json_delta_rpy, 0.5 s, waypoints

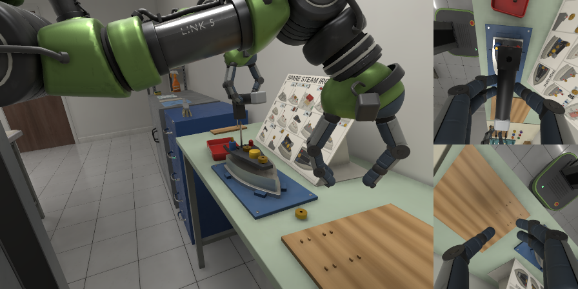R 507 -343 174, 0 0 -100, -76 65 0, 35, tips 0 -27 146, 12 25 146, -12 26 146. L 533 25 238, -2 -20 -98, 100 -2 -2, 23, tips 0 20 145, 12 -20 146, -12 -20 146. Base. Camera 235 -558 344, 31 89 -35, 93 -35 -8

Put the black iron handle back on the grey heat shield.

{"right": {"position": {"x": -0.2, "y": 0.2, "z": 0.2}, "thumb": {"thumb_x": 0.0, "thumb_y": 0.2, "thumb_z": 0.2}, "index": {"index_x": 0.0, "index_y": 0.4, "index_z": 0.1}, "middle": {"middle_x": 0.0, "middle_y": 0.4, "middle_z": 0.1}}, "left": {"position": {"x": -2.3, "y": -3.2, "z": -6.5}, "rotation": {"roll": -1.1, "pitch": -0.2, "yaw": 0.0}, "grip": 0.06, "thumb": {"thumb_x": 0.0, "thumb_y": -19.8, "thumb_z": -7.5}, "index": {"index_x": 0.0, "index_y": 18.1, "index_z": -6.3}, "middle": {"middle_x": 0.0, "middle_y": 19.1, "middle_z": -6.9}}}
